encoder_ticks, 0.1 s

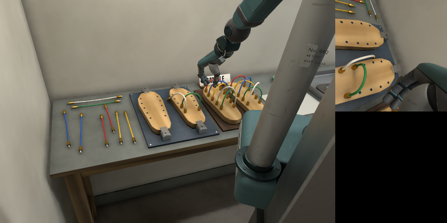R joints -44 21 126 6 -22, 385 314 134, 5 -26 -97, 47 86 -20, 22, tips 15 28 124, 21 65 125, 4 65 125. Torso joints 683. Base. Camera -437 279 612, 77 18 -61, 27 -96 6
1550,2287,3487,2112,1803,22,15,28,124,21,65,125,4,65,125,683,0,0,2048

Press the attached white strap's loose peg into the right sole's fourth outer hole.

1530,2311,3437,2182,1724,22,15,27,125,21,65,126,4,65,125,683,0,0,2048
